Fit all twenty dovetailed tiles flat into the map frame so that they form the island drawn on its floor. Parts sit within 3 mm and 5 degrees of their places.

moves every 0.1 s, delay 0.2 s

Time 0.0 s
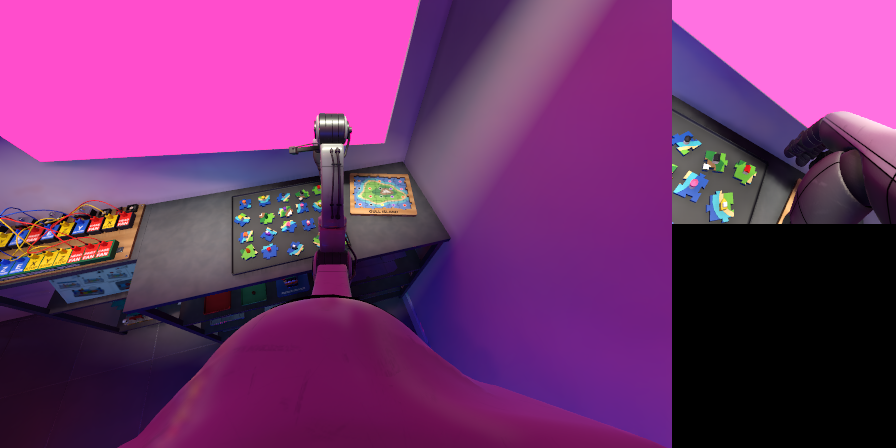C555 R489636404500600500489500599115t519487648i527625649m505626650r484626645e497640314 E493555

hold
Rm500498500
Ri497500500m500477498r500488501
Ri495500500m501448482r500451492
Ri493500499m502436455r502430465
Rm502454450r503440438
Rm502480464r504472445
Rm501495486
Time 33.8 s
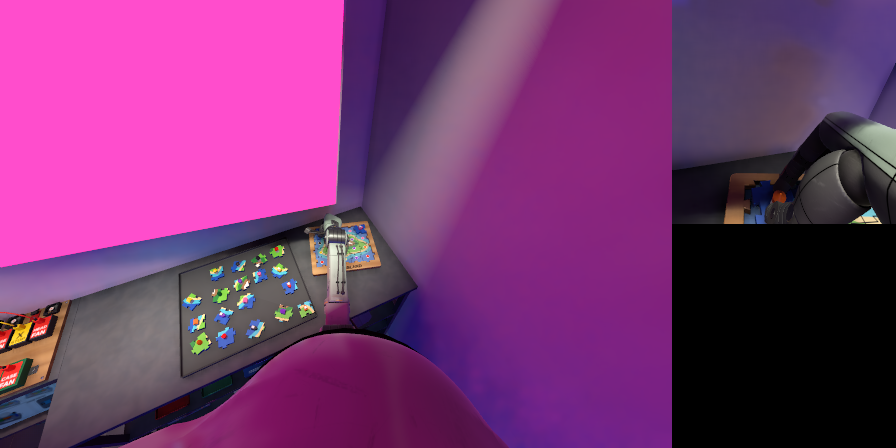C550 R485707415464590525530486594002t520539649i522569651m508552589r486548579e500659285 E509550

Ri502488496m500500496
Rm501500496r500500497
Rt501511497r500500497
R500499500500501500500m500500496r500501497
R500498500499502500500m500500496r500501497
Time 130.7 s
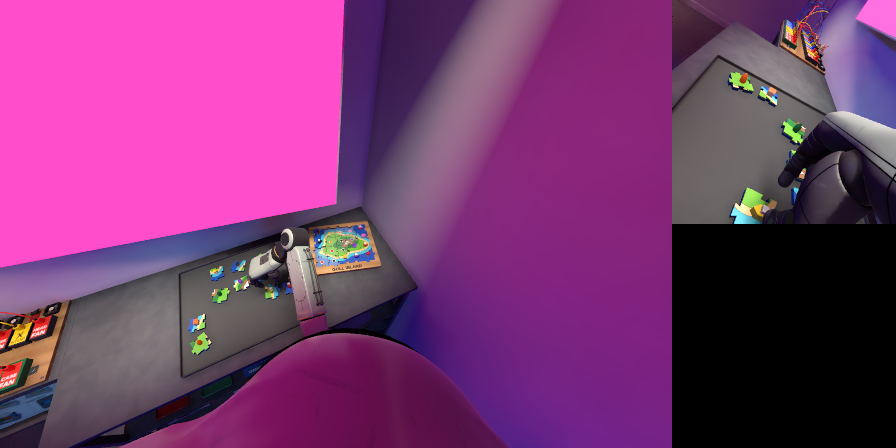C550 R437698347497600497400497497014t520532648i520581650m508551588r486548579e492663273 E509550

R501500500497530501500m500501501
R501500500497530501500
R501500500497530501500
R501500500497530502500
R501500500497530503500
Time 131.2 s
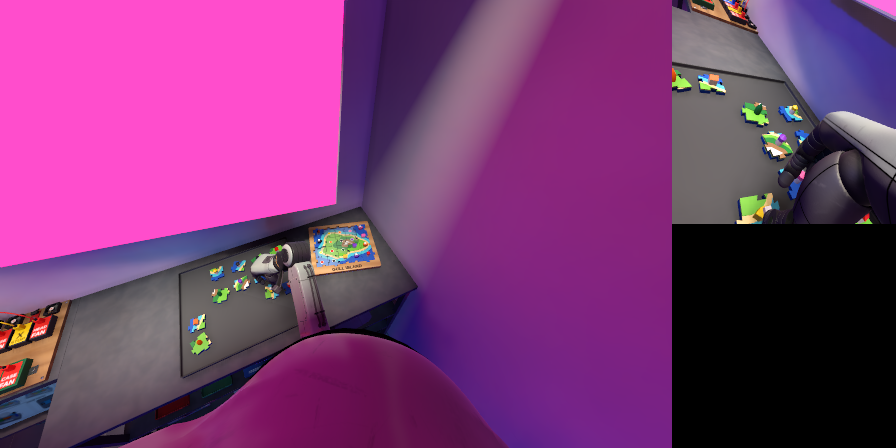C550 R437698347493599493411497546015t520532648i520580650m508552590r486549580e495666263 E509550

R501501499498530503500
R501501499498531503500
R501501499498530503500
R501501499499529503500
R501502498499528503500
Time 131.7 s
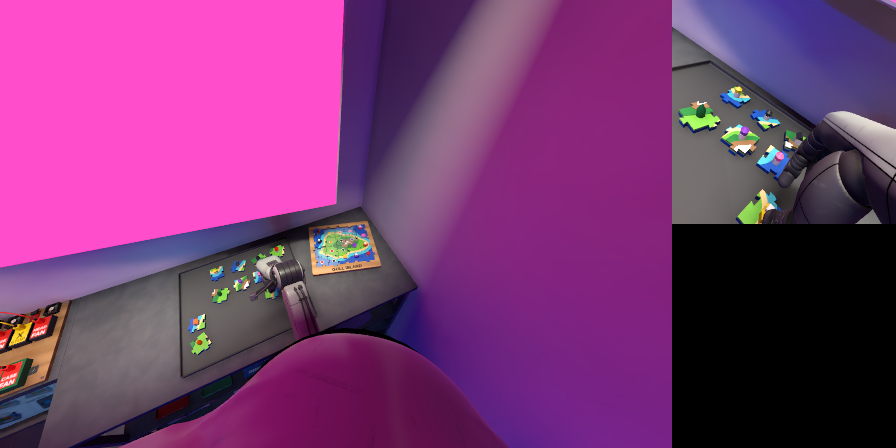C550 R438698347484598493452498588015t520532648i520580650m508552590r486549580e498667250 E509550

R501502498499528504500
R500502499500528504500
R500502499501527503500
R500503498500528503500
R500503498501529504500
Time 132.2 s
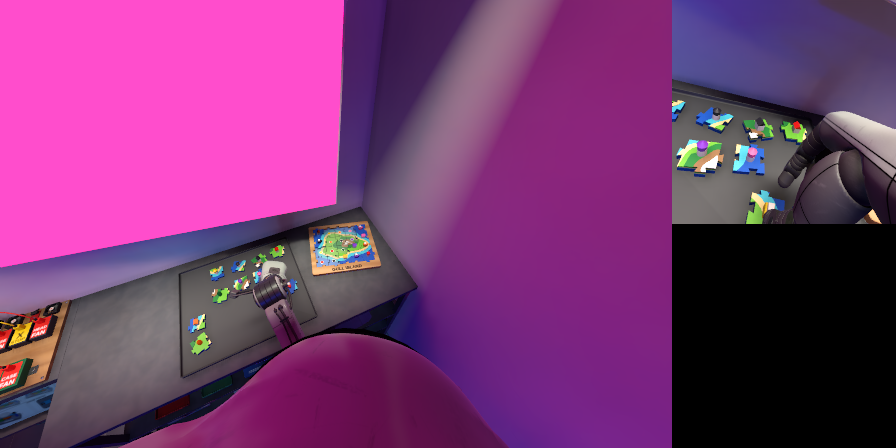C550 R438699347475597505510498599015t520532648i520580650m508552590r486549580e500668245 E509550

R500503499502529504500
R500503498501529503500
R499503498501530503500
R499502499502531503500
R499502498502530502500
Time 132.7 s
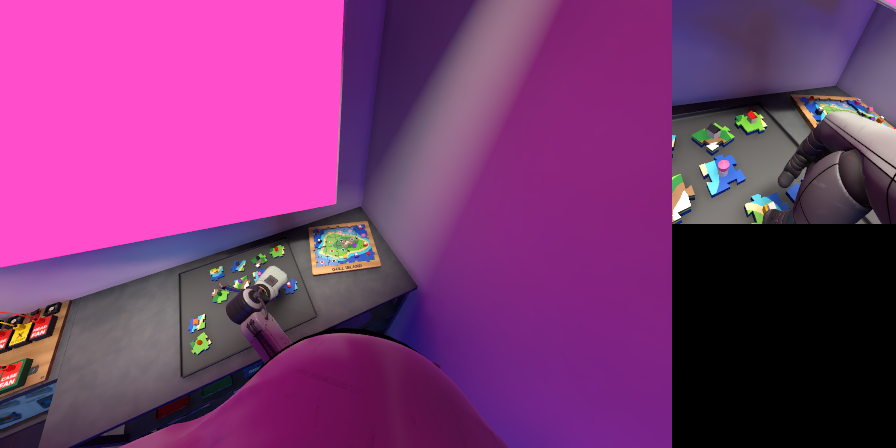C550 R438700346476595522562498579015t520532648i520580650m508552590r486549580e495667249 E509550

R498502498503530502500
R498502499503528502500
R499501499502523501500
R499501499501516501500
R500501500500509500500
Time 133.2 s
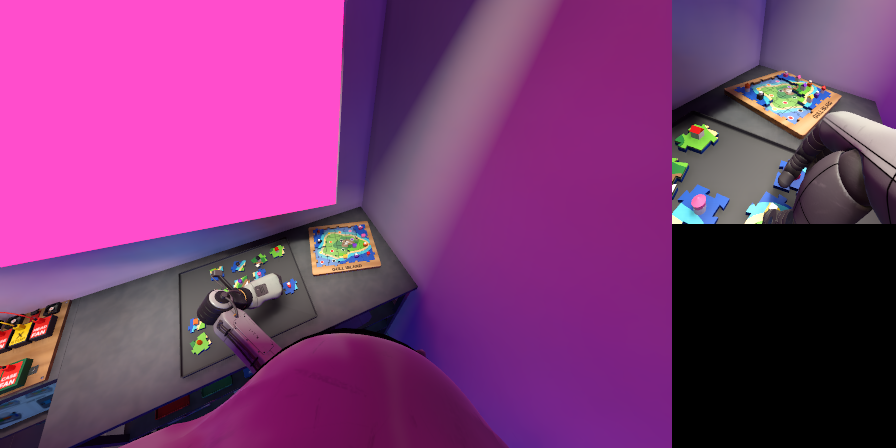C550 R438701346488592538594498534015t520532648i520580650m508552590r486549580e483665258 E509550

R500500500499504500500
hold
hold
R500508500500501500500
R499516500500503500500t500504500i501496500
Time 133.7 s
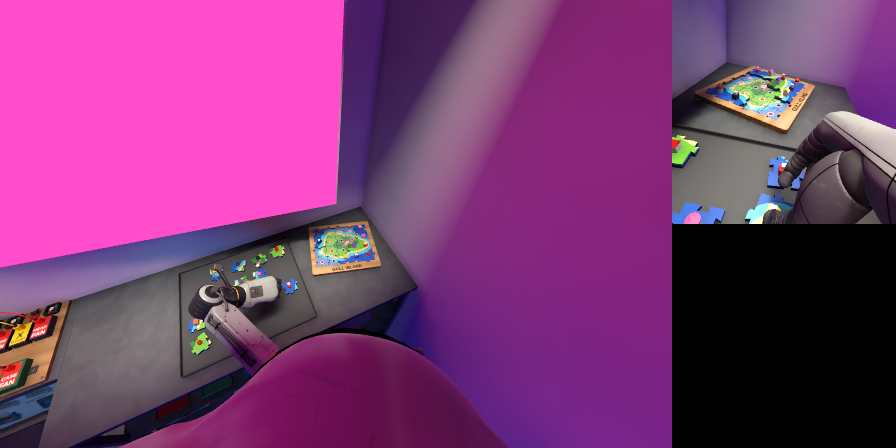C550 R438701346493591540598498522015t520532648i520580650m508552590r486549580e480664260 E509550

R499517500
R499513500t500504500i501496500
R500507500t500504500i500496500
R500502500i500496500
Rt500503500i500496500
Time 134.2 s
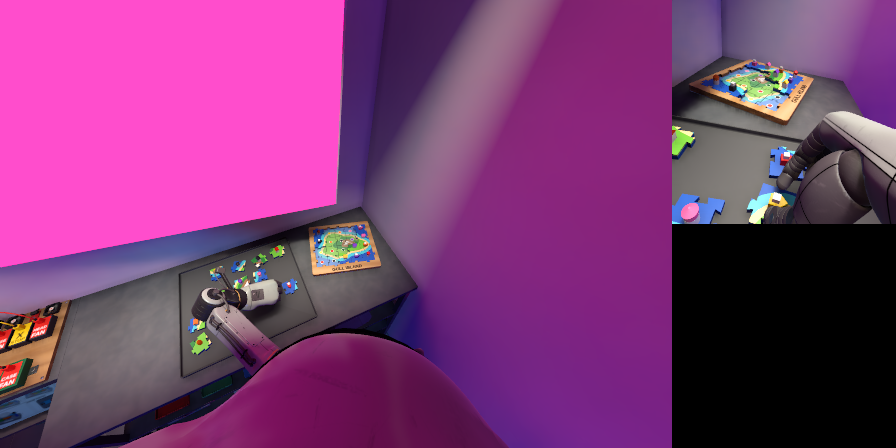C550 R438708346494591540598498519009t520536648i521577650m508552590r486549580e480664260 E509550

Rt499504500i500496500
Ri500496500
Rt499504500i500497500
Rt500501500i500501500
Rt501503499i501496499m500500499r500500499
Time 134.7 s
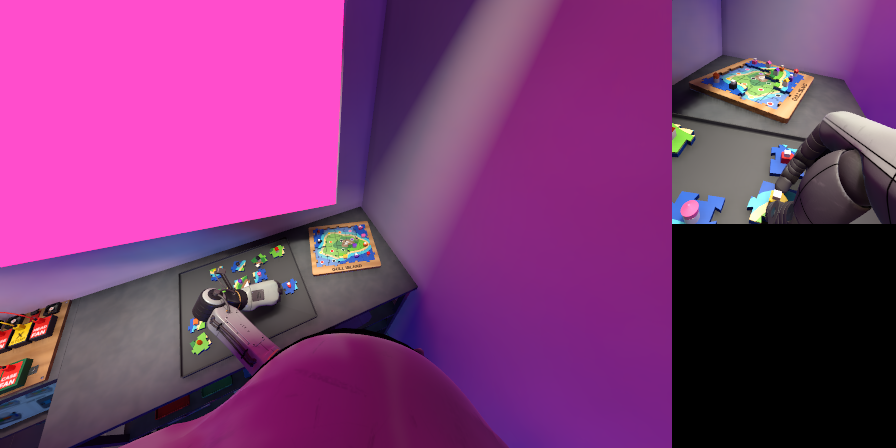C550 R438708346494591540598498519001t520541649i521571650m508552590r486549580e480664260 E509550

Rt501507497i502491497m500500496r500500497
Rt501510497i502488496r500500496
R500499500t500507498i501493498m500500496
R500497500t500504499i500497499m500500496r500500497
R500492500m500500496r500500497
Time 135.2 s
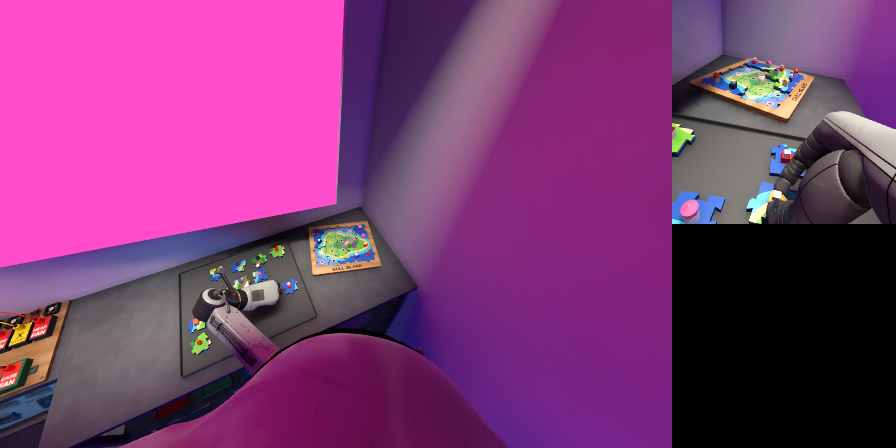C550 R438709346494591540598498519000t520542648i522569650m508552586r486549577e480664260 E509550

R500486500m500500496r500500497
R500479500m500500497r500501497
R500475500
R500478500
R500484500i501495499m500501499r500501499
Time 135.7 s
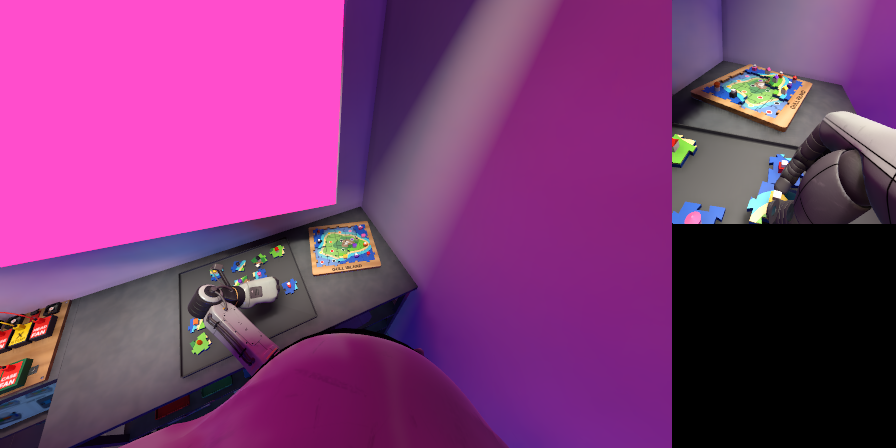C550 R438699346493591540598499519000t520542648i522570650m508553580r486549572e479664261 E509550

R500492500
hold
hold
hold
hold
R503499503500498500500
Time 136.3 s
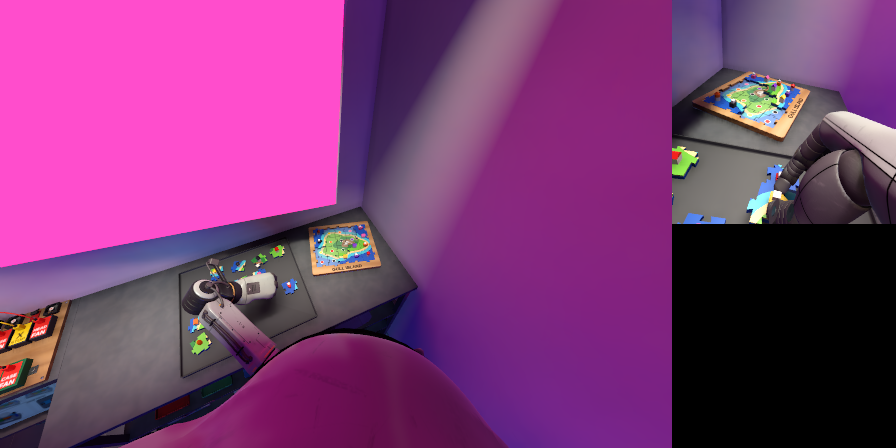C550 R438695346494591540598498519001t520542648i522570650m508553579r486550571e478664261 E509550

R507498507500495500500
R517498518500489500500
R527499530500483500500
R533500536501479500500t501504499
R535500538501477500500t501506499i500494498m500500499r500500499
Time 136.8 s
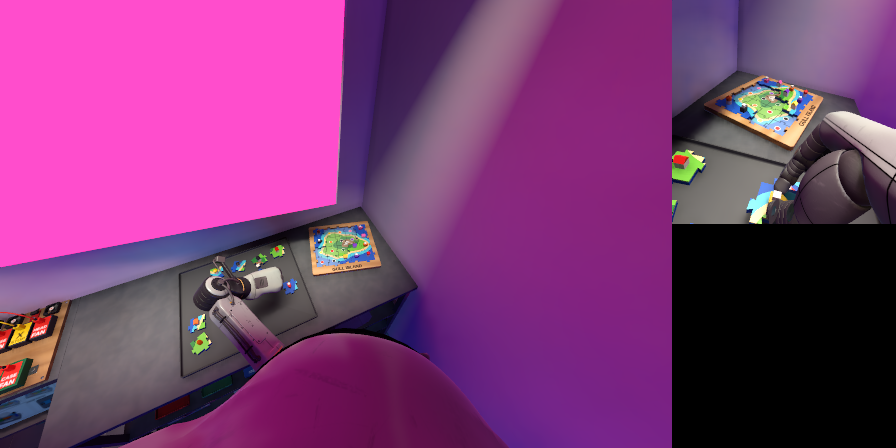C550 R445695354487592538594499535001t520542648i522570650m508553579r486550571e485665260 E509550

R534499538501477500500t502507498i501492497m500500498r500501498
R532499537502478500500t501509498i501491497
R532500535502479500500t501510497m500500498r500501498
R532499535502479500500i501491497
R531499535501480500500t502511497i502490497m500500498
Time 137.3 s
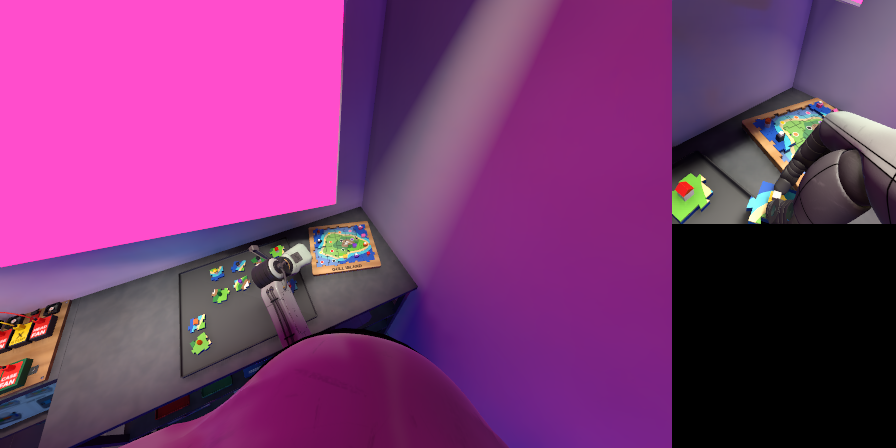C550 R462695374472592529570499571000t520542648i522569650m508554577r486551569e495667257 E509550

R531499535501480500500r500500499
R531499536502480500500
R531499536502480500500
R531499536501479500500
R531499537501479500500
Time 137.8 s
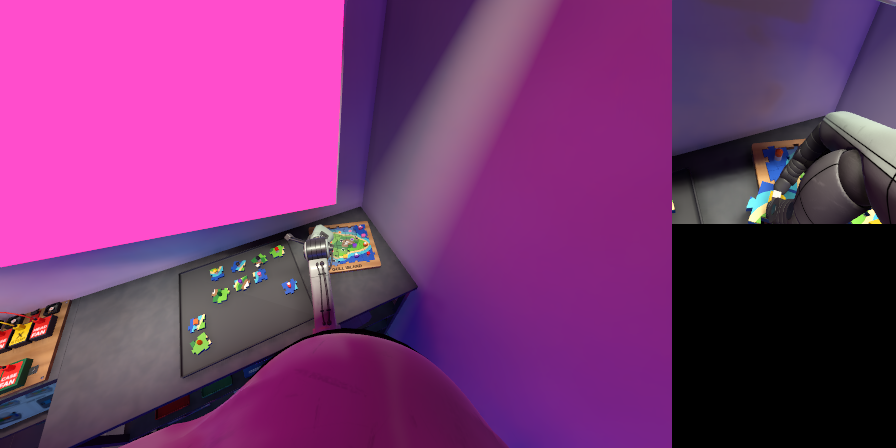C550 R477695390464591519541498591000t520543648i522569650m508554576r486552567e498665265 E509550

R530499537501480500500
R528500535501482500500
R521508529501486500500
R511517522501492500500
R503519518501497500500
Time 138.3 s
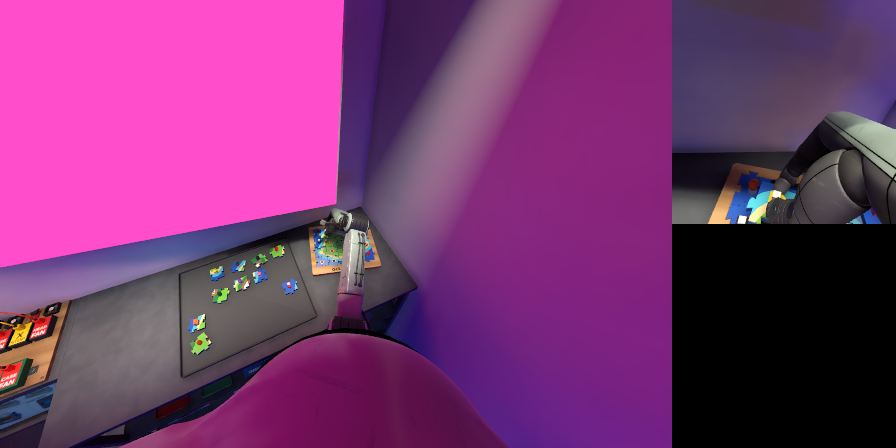C550 R494696410459591504503497600000t520543648i522569650m508554576r486552567e508655293 E509550

R499515515
R498509512
R498503508
R499500504
hold
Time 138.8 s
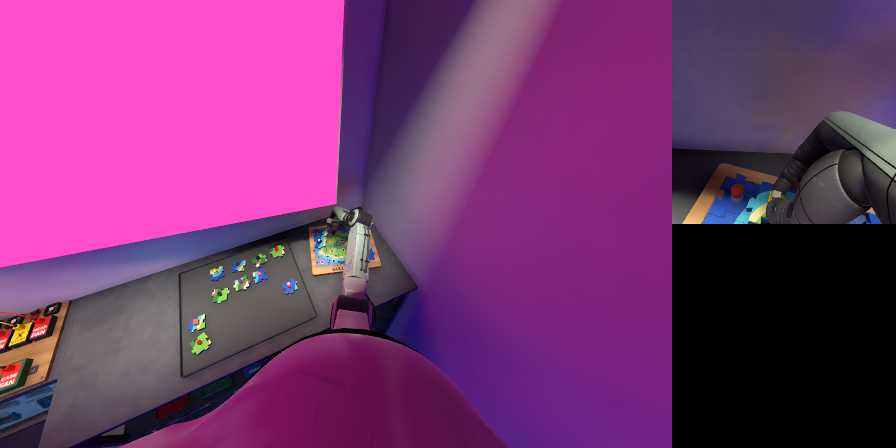C550 R494703418459591503500497600000t520543648i522569650m508554576r486552567e509650301 E509550

hold
R500500500499498500500
R501500501498497499500
R501501501498498499500
R500502501499499500500
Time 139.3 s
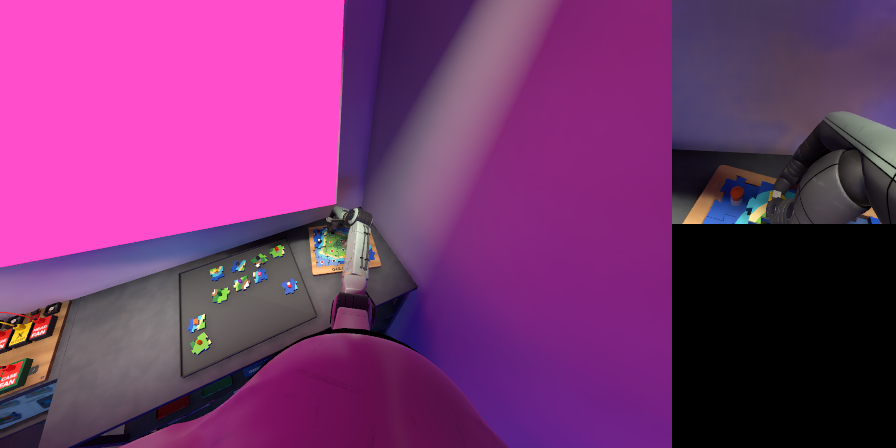C550 R494703418460591501498498600000t520543648i522569650m508554576r486552567e510649303 E509550

R500504500
R501505499
R500504500
R500504500
hold
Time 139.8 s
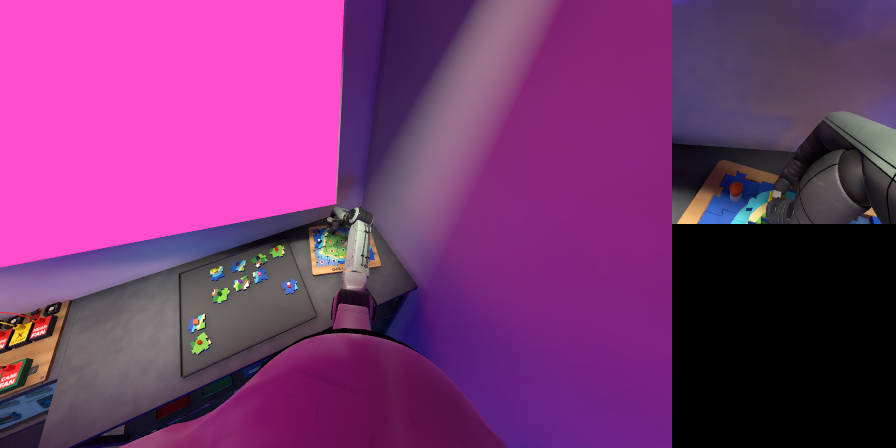C550 R494705418460591500497499600000t520543648i522569650m508554576r486552567e510648304 E509550

hold
hold
R500502500t501505498i501495498
R500503500t501500500i500499500
R500502500t500499500i500501500
R500501500
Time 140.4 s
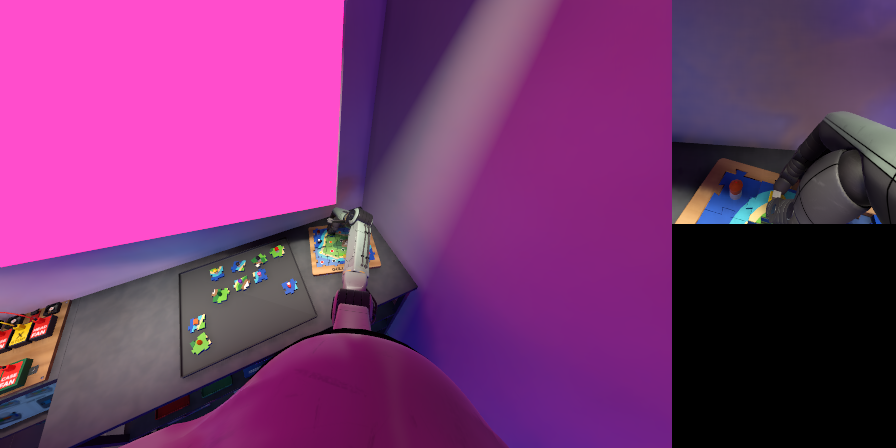C550 R494706418460591500497499600000t520543648i522569650m508554576r486552567e510648304 E509550

Rt500499500i500501500
Ri500501500
R500500500t500495500i499505500m500500501r500500501
R500499500t499490500i498509500m500500502r500498506
R500494500t499488500i498509500m500499509r500497508
R499489499t499493500m500499506r500497508
R498487496t500499500m500497506r500499506
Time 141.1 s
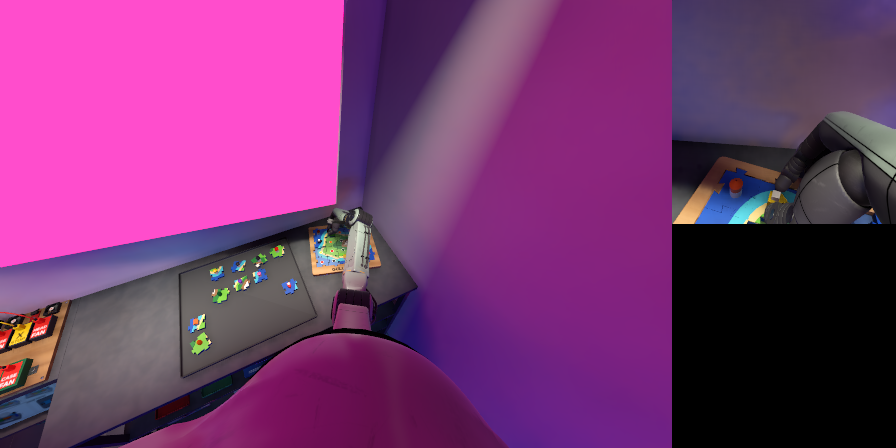C550 R494707418460591500497499600012t520534649i521577650m508553577r486550571e510648303 E509550

R496487490500500499500m500498505r500500504
R492489478
R487492467500500498500
R483494460500500498500m499501502r500500501
R479495454500500497500
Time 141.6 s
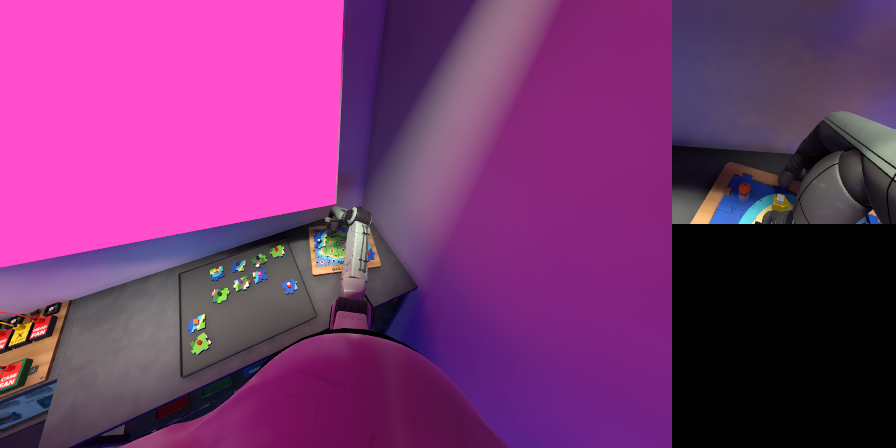C550 R492700411461592500497499600016t520531649i520582650m509550587r486548579e507655293 E509550

R476497450500500497500
R471498447500499497500m500501501
R465499443500499496500
R460500440499500495500m500501501
R457501441499500495500m500501501
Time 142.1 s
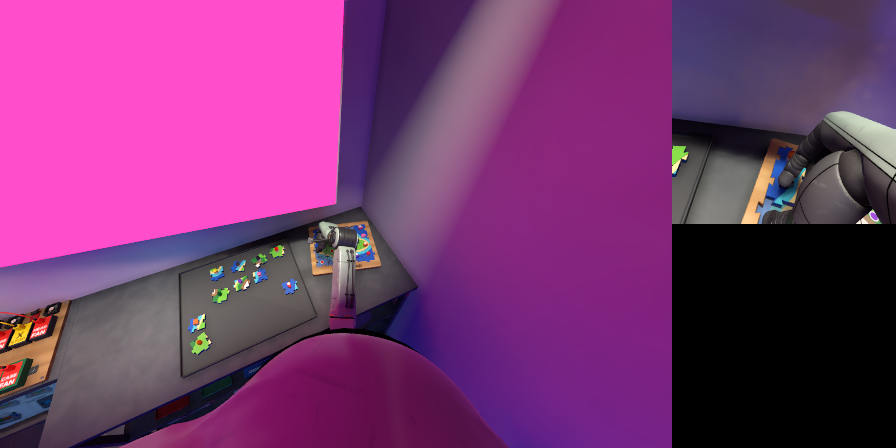C550 R478698384467594502498497600016t520531649i520582650m508551589r486548580e500665266 E509550

R457501445500500496500
R459501451500500496500
R461501456500500496500
R462502460499500497500
R463502462499500497500
